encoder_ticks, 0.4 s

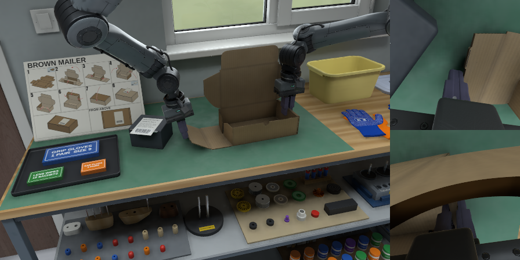R joints 20 25 -57 85 -67 -57 113, 333 -115 859, 1 0 -100, 9 -100 0, 10. L joints 13 51 -59 92 -45 -29 105, 298 272 835, 2 -18 -98, 9 -98 18, 0. Torso joints 646. Base. Camera -637 348 1376, 87 -10 -49, -15 -99 -6
2280,2327,1402,3015,1285,1398,3335,10,2199,2631,1375,3095,1537,1718,3245,0,646,0,0,2048

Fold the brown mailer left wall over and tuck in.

2278,2328,1398,3012,1296,1401,3327,9,2199,2659,1410,3200,1487,1735,3317,40,645,0,0,2048
